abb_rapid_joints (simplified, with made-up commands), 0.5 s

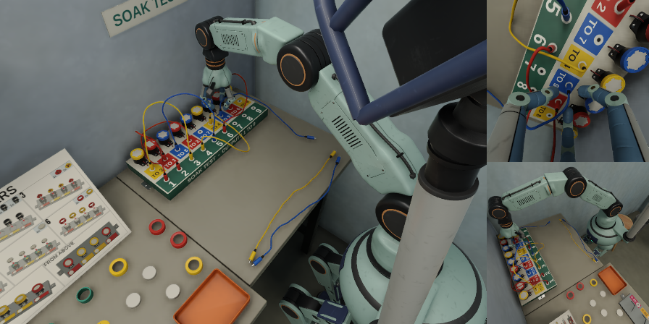R joints 9 41 55 1 72 -10, 616 -105 95, 1 -1 -100, 100 0 1, 36, tips 0 -24 146, 23 14 147, -23 13 146. Torso joints 169. Base. Camera -1 489 781, 43 -49 -76, -77 -64 -3
MoveAbsJ [9.4,41.4,55.2,1.3,72.2,-9.5], v10, fine, tool0;
g_MoveTo 35.6;
Set_thumb [0.0,-24.1,146.2];
Set_index [22.9,13.5,146.8];
Set_middle [-23.1,13.3,146.3];
Set_torso [168.6];
Set_base [0.0,0.0,0.0];

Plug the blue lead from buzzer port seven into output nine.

MoveAbsJ [9.5,40.8,54.1,1.3,73.8,-9.5], v30, fine, tool0;
Set_thumb [0.0,-23.9,146.1];
Set_index [23.5,13.7,146.6];
Set_middle [-23.3,14.1,145.9];
Set_base [0.1,0.0,0.0];
